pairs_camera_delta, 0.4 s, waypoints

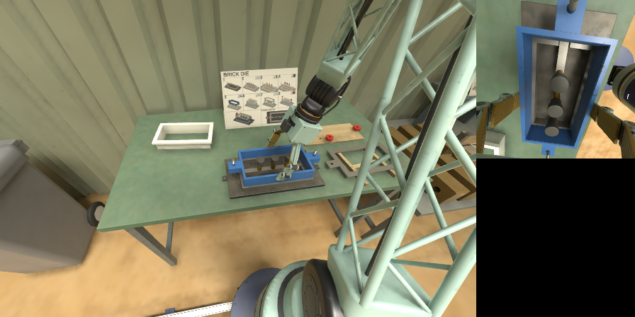R 153 17 757, -32 67 67, 15 74 -66, 160. Base. Head -11 48. Camera 648, 0 -67 -74

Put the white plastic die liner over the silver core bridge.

position x=-1 y=-7 z=-9 rotation rx=-0.3 ry=+0.0 rz=-0.6 grip=+16 | base forward=+0 left=+0 turn_left=+0.1 | head pan=-0.7 tilt=+0.1
